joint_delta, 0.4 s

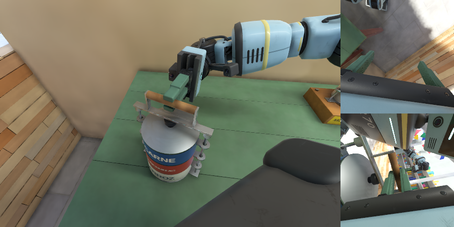R joints 144 54 -122 105 13 78 162, 392 -141 247, -56 83 1, 1 -1 100, 15. L joints 38 111 28 123 -53 103 -138, 326 377 288, 0 0 -100, 0 100 0, 110. Torso joints 318. Base. Head -29 47. Camera 210 -38 438, 59 -33 -74, -49 -87 0

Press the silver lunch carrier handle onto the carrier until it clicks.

R483496496495487498488486 L496504502497501498498500 T499 B500500500 E500500
